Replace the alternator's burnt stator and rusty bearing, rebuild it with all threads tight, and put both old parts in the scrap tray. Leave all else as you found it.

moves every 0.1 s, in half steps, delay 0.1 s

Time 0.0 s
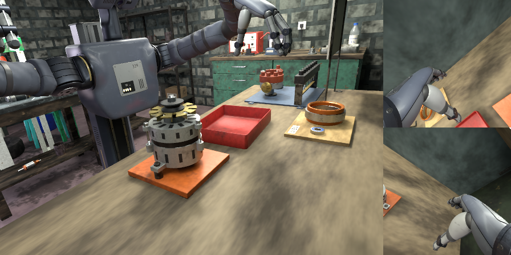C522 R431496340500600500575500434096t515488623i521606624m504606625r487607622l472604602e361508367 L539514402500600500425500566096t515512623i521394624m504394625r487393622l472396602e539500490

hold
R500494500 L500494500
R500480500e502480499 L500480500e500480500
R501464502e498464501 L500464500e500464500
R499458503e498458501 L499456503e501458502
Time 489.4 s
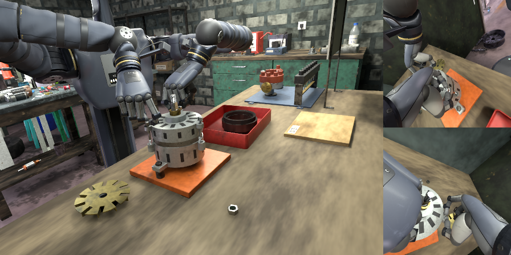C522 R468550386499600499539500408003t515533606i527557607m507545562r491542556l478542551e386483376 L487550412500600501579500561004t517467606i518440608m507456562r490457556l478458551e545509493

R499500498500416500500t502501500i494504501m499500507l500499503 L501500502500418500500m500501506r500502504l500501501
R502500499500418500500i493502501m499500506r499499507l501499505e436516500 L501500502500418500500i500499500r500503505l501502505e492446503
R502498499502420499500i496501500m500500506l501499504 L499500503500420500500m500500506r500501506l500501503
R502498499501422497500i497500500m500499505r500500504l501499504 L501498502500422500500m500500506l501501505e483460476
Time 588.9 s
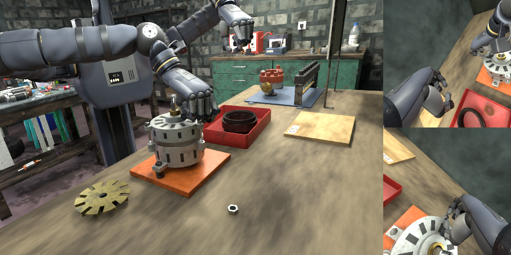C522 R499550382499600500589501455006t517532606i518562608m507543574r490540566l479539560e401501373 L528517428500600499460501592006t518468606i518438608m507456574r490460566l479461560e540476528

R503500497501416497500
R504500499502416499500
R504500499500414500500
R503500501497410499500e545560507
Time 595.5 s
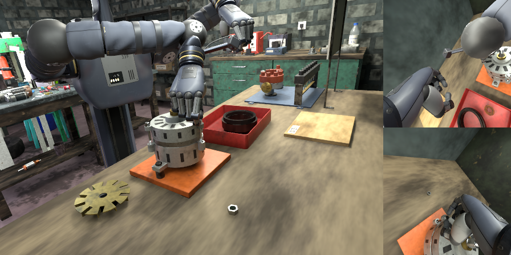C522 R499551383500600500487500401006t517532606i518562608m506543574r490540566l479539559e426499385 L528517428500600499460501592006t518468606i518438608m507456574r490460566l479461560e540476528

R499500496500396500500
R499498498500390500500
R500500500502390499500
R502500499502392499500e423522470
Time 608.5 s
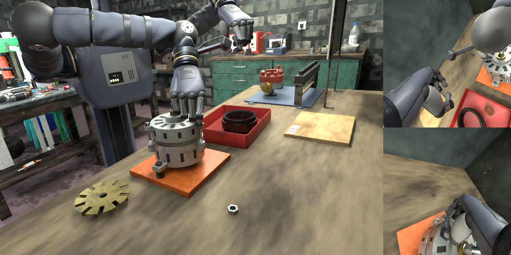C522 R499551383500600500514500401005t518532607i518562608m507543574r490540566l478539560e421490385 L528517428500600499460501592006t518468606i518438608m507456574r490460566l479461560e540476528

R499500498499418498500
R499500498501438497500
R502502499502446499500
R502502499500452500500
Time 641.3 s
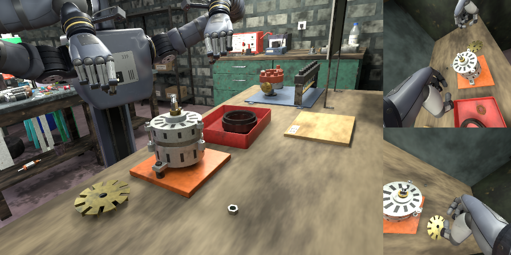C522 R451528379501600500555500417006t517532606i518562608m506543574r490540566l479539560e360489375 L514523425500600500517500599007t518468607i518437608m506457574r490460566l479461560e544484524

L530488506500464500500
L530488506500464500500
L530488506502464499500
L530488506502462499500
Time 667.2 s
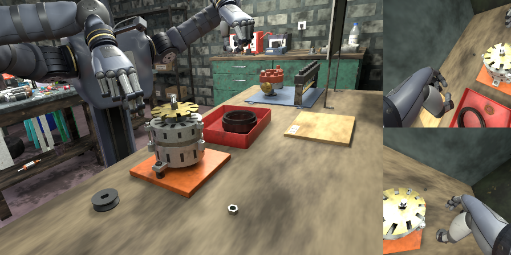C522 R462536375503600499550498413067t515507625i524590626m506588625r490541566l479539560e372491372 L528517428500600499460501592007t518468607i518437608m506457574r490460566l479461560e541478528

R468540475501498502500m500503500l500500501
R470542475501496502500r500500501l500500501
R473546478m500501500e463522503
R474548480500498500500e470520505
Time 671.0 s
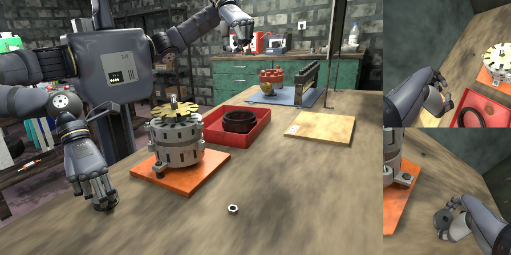C522 R443581361500600500555500417051t515512624i524578625m506577625r490540563l479539557e350513374 L528517428500600499460501592007t518468607i518437608m506457574r490460566l479461560e541477528

Rr500500497
Rr500500497l500500498
R501494502m500489498r500501497l500500498
R503474501
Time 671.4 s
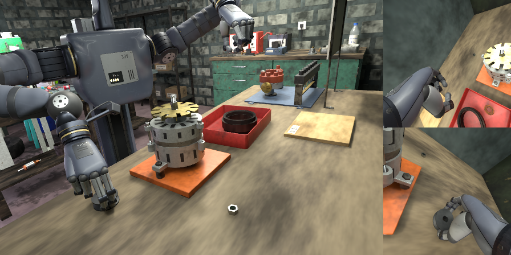C522 R443581361500600500555500417050t515512624i524578625m506576625r491540560l479539554e350514374 L528517428500600499460501592007t518468607i518437608m506457574r490460566l479461560e541477528

R505448502500498500500l500501498
R512428510500494500500r499501499
R521418518500488500500e508466499
R524426519500486500500e510466498
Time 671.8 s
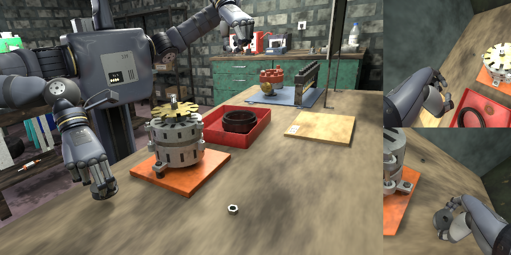C522 R444572362500600501557500418050t515512624i524578625m506577626r490541557l479540552e349510374 L528517428500600499460501592007t518468607i518437608m506457574r490460566l479461560e541477528

R523438517500488500500m500489497r500501499l500501499e510470498
R521444516500488500500
R521444516500488500500
R521446518500490500500
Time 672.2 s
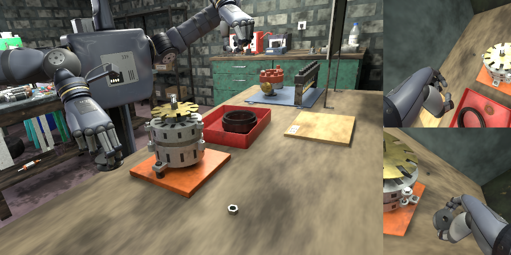C522 R449557366500600500565500424050t515512624i524578625m506577625r490542556l478541551e352504374 L528517428500600499460501592007t518468607i518437608m506457574r490460566l479461560e541478528

R523446517500490500500
R523446517500488500500
R523446517500488500500
R527450522500488500500
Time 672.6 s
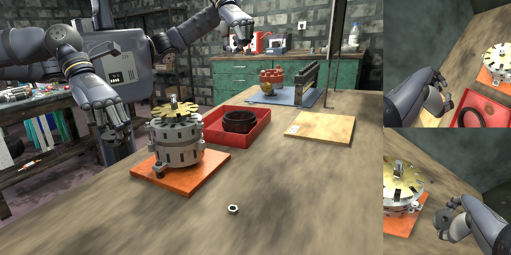C522 R454546370500600500571500430050t515512624i524578625m506577625r490542556l478541551e356499374 L528517428500600499460501592007t518468607i518437608m506457574r490460566l479461560e541478528

R530454525500488500500
R533456526500490500500e532470499
R535458526500490500500
R538464529500488500500
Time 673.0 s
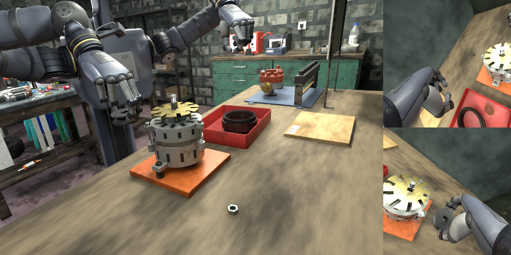C522 R460536375500600500577500436050t515512624i524578625m506577625r490542556l478541551e362494373 L528517428500600499460501592007t518468607i518437608m506457574r490460566l479461560e541478528

R539468531500488500500
R541470532499488498500
R545472535499488498500
R557480545502486499500e561478504
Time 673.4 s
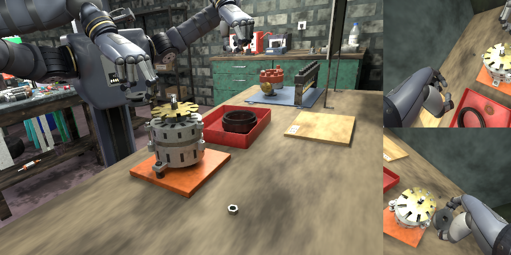C522 R469529381500600500582500443050t515512624i524578625m506577625r490542556l478541551e371490373 L528517428500600499460501592007t518468607i518437608m506457574r490460566l479461560e541478528

R570486553500484500500e572478506
R564492547500486500500e564484507
R545496535500490500500
R521498518499494498500
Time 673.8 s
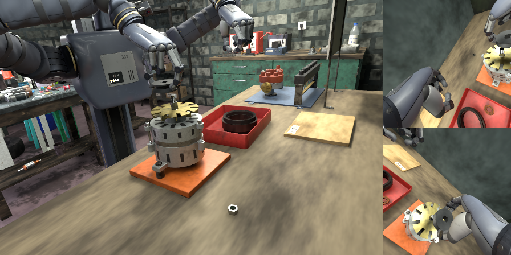C522 R482526391500600500588500453050t515512624i524578625m506577625r490542556l478541551e385485374 L528518428500600499460501592007t518468607i518437608m506457574r490460566l479461560e541478528

hold
hold
R498498501
R501500502
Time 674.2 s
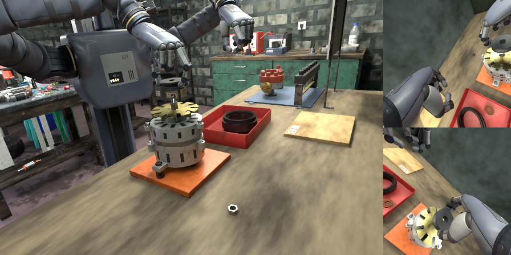C522 R485526393500600500589500455050t515512624i524578625m506577625r490542556l478541551e388485375 L528517428500600499460501592007t518468607i518437608m506457574r490460566l479461560e541478528

R500508500
R499516498502500499500
R499518498
R499516498
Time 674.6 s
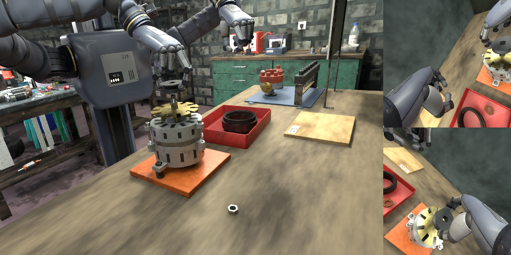C522 R485528394501600501589500455050t515512624i524578625m506577625r490542556l478541551e388486374 L528517428500600499460501592007t518468607i518437608m506457574r490460566l479461560e541478528

R500516500
R501514502
R500508500
hold
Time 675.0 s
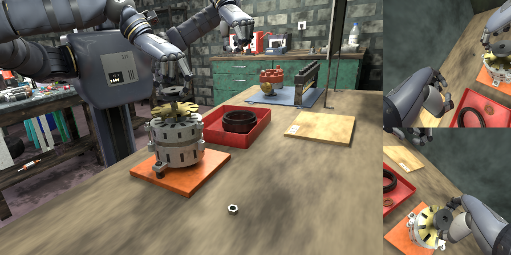C522 R485532393501600501589500455050t515512624i524578625m506577625r490542556l478541551e388488373 L528517428500600499460501592007t518468607i518437608m506457574r490460566l479461560e541478528

hold
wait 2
R499504503
R499512503
R500516500
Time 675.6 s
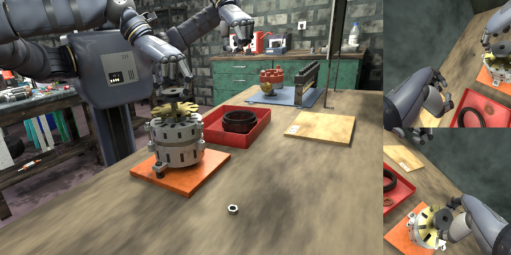C522 R485532393501600501589500455050t515512624i524578625m506577625r490542556l478541551e388489373 L528517428500600499460501592007t518468607i518437608m506457574r490460566l479461560e541478528

R500514500
R500508500
hold
Rt503523497r500501499l500501500
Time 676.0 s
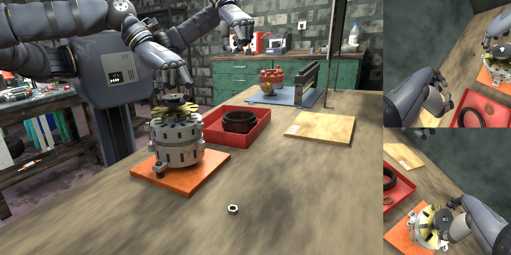C522 R485536393501600501589500455050t515512624i524577625m506576625r490542556l478541551e388490373 L528517428500600499460501592007t518468607i518437608m506457574r490460566l479461560e541478528

hold
R501500502
R501504502
R499510503
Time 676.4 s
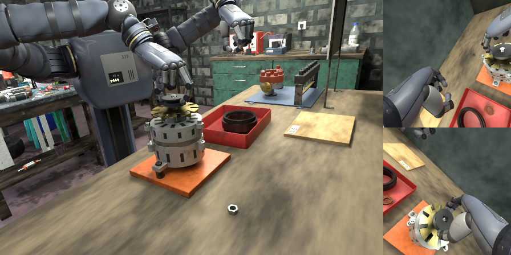C522 R485536393501600501589500455050t515511624i524577625m506576625r490543556l478542551e388490373 L528517428500600499460501592007t518468607i518437608m506457574r490460566l479461560e541478528

R499512503
R501512502t502518498i499491499m500492498
R501508502t500506500i500497500m500497500
Rt500499500i500501500m500501500
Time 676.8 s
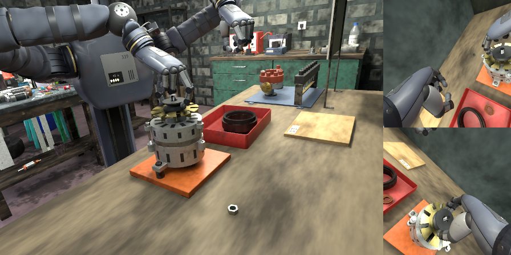C522 R485538393501600501589500455050t515511624i524577625m506576625r490543556l478542551e388492372 L528517428500600499460501592007t518468607i518437608m506457574r490460566l479461560e541478528

Rt500498500i500502500m500502500
Rt501497500i500503500m500503500
Rt501496500i500504500m500504500
Rt500494500i500508500m500510500r500498504l501498503
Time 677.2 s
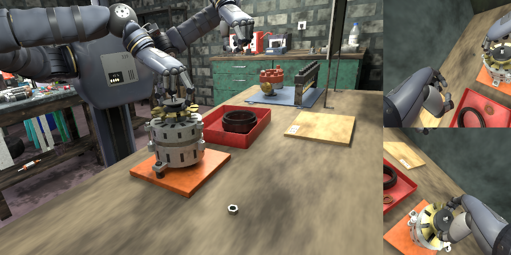C522 R485539393501600501589500455056t515509625i524580625m506579626r490543556l478542551e388492372 L528517428500600499460501592007t518468607i518437608m506457574r490460566l479461560e541478528

Rt500497500i500507500r500499503l500499503
Rm500505500r500498506l501498505
Rt500501500r500499504l500499503
hold
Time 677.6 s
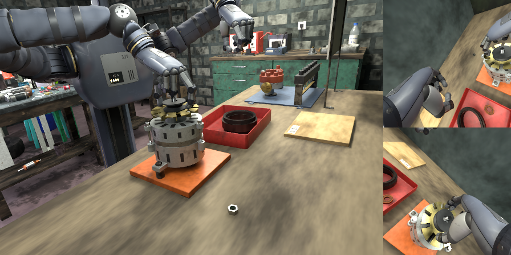C522 R485539393501600501589500455069t515504625i524588626m506588626r490541560l478540554e388492372 L528517428500600499460501592007t518468607i518437608m506457574r490460566l479461560e541478528

Rr500500502l500500502
Rr500500502
Rr500500502
Rr500500502l501500502
R500496500t500504500i500496500m500496500r500500502
R500474500t500511500i500488500m500488500e498482505
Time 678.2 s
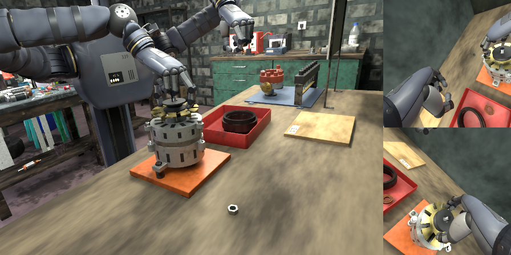C522 R485539393501600501589500455068t515505625i524588625m506588626r490540565l478540558e388492372 L528517428500600499460501592007t518468607i518437608m506457574r490460566l479461560e541478528

R501452497t500511500i500488500m500488500e496472508
R512446481500502500500t500505500i500488500m500488500
R522456462500504500500t500502499i500498499m500498499
R527478452500506500500t500510498i499496499m500495498r500500498l500500498
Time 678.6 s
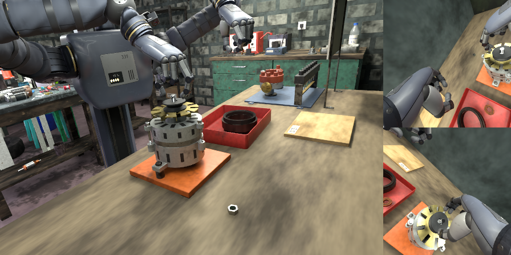C522 R486531392501600501589500454045t515515625i524575626m506575626r490540566l479540559e388488374 L528517428500600499460501592007t518468607i518437608m506457574r490460566l479461560e541477528

R528498449500506500500t500504500i500497500m500497500r499500500l500499500
R528506449498506501500t500503501r500500501
R529508451497506499500t500502501l500500501
R528516454499506498500t500507499i499497499m500497499r500500499e520508501
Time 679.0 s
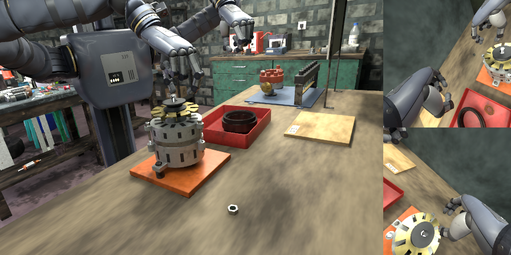C522 R493528381500600501587500451036t515520624i524571625m506571625r490540566l479539559e393489374 L528517428500600499460501592007t518468607i518437608m506457574r490460566l479461560e541478528

R526526454500506500500t500502500i499500500m500499500r499500500
R527530456500506500500i500501500r500500501
R527532456500506500500r500500501
R524536460497506499500m500501500
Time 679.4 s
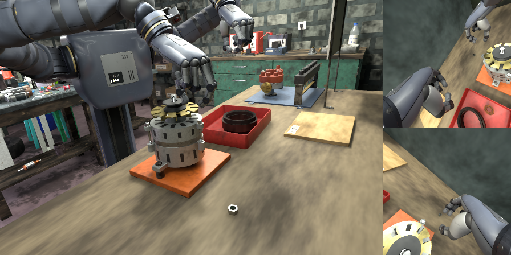C522 R499533371500600501585500447031t515524624i523570625m506570625r490540566l478539559e398492374 L528517428500600499460501592007t518468607i518437608m506457574r490460566l479461560e541478528

R521540465497506499500
R519544465500506500500
R519544465500506500500
R519548470499506498500e518518502
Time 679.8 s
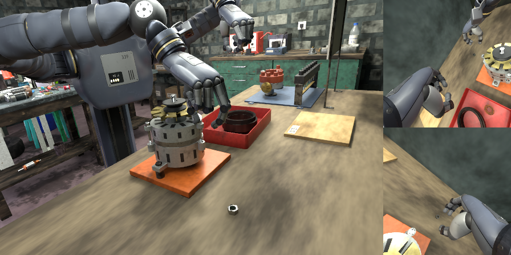C522 R504542362500600500582500443033t515523624i524570625m506570625r490540566l478539559e403497374 L528517428500600499460501592007t518468607i518437608m506457574r490460566l479461560e541478528

R516550473500506500500
R515550476498506501500
R516554473498506501500
R520568467499508498500
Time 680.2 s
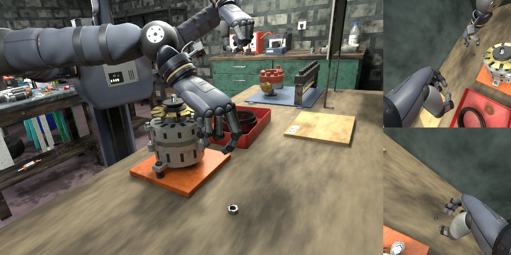C522 R508553356500600500580500439033t515523624i524570625m506570625r490540566l478539559e407502375 L528517428500600499460501592007t518468607i518437608m506457574r490460566l479461560e541478528

R522580462499510498500
R518570468500508500500
R513546478498506501500
R507522489
